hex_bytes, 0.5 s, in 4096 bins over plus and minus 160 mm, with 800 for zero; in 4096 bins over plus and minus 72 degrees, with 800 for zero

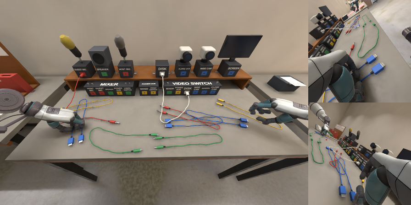R 503 415 319, -40 87 30, -69 -50 52, 9, tips 24 37 133, 26 80 136, 9 54 93. L -416 481 282, 0 100 1, -95 0 -32, 4, tips 24 -41 134, 27 -75 135, 9 -54 93. Base. Head 0 45. Camera 480, 0 71 71, 100 0 0

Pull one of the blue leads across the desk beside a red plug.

800800800800800800EBB8008008008008008008008008007FE7F8811800800800FF17FE7C07FC8048377FC800800800800800800800800
